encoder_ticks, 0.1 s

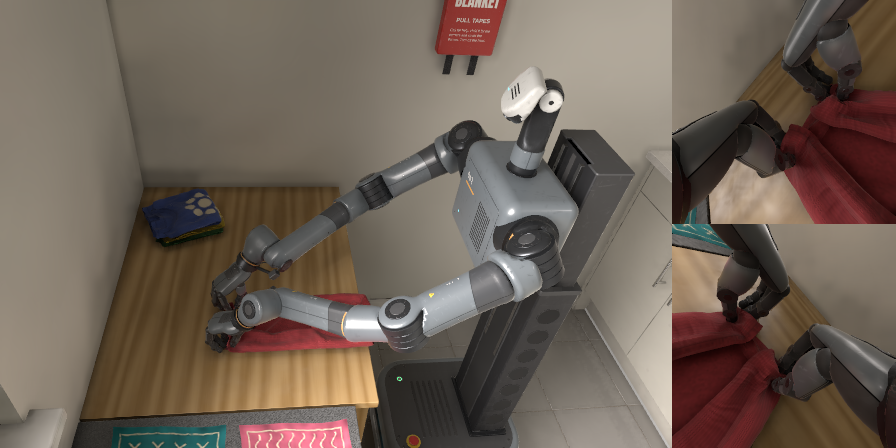R joints 49 16 -49 55 35 -46 22, 720 -50 19, 0 1 -100, 93 38 0, 8, tips 16 31 124, 24 53 126, 6 57 125, -13 57 121. L joints 63 27 -81 57 54 -34 39, 724 64 18, -1 0 -100, -93 36 1, 4, tips 17 -32 124, 24 -51 125, 6 -52 125, -13 -55 121. Torso joints 637. Base. Camera 617 921 1156, -13 -75 -65, -99 11 8
2603,2232,1494,2669,2448,1528,2293,8,16,31,124,24,53,126,6,57,125,-13,57,121,2761,2355,1122,2698,2664,1658,2488,4,17,-32,124,24,-51,125,6,-52,125,-13,-55,121,637,0,0,2048

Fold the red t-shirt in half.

2598,2231,1492,2667,2445,1533,2294,1,17,32,124,23,48,124,6,51,124,-13,52,121,2757,2354,1121,2695,2664,1661,2486,0,17,-35,123,24,-49,124,6,-51,124,-12,-48,121,637,0,0,2048
